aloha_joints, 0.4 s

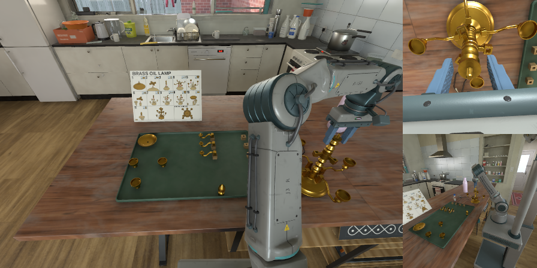R joints -10 38 -77 88 36 83 109, 452 -313 1136, 0 -1 -100, -4 100 -1, 48. Torso joints 521. Base. Camera 8 150 1542, 76 0 -65, -1 -100 0
[-0.178, 0.655, -1.343, 1.537, 0.637, 1.454, 1.909, 0.44, 0.521, 0.000, 0.000, 0.000]

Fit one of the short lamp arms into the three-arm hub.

[-0.173, 0.638, -1.353, 1.489, 0.619, 1.505, 1.932, 0.44, 0.521, 0.000, 0.000, 0.000]
